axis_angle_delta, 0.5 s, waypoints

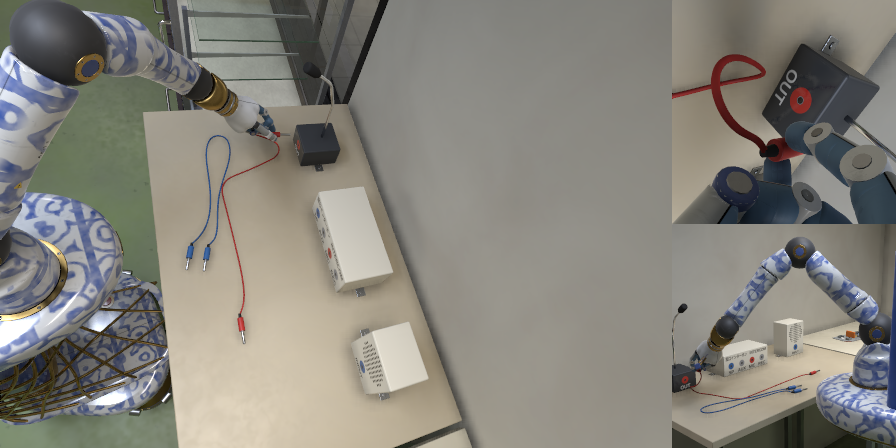R 644 189 105, 69 -15 -71, 70 -15 70, 19, tips 0 28 102, 13 2 150, -12 2 150. Base. Camera 323 -380 903, 40 29 -87, 86 -44 25

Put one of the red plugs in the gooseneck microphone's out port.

position: 0.4 0.6 0.1; rotation: 0.23 -0.22 0.95 1.8; gripper: 0.5; thumb: 0.0 0.0 -0.1; index: -0.9 -0.1 -0.4; middle: 0.9 -0.1 -0.4
base: 0.0 0.0 0.0
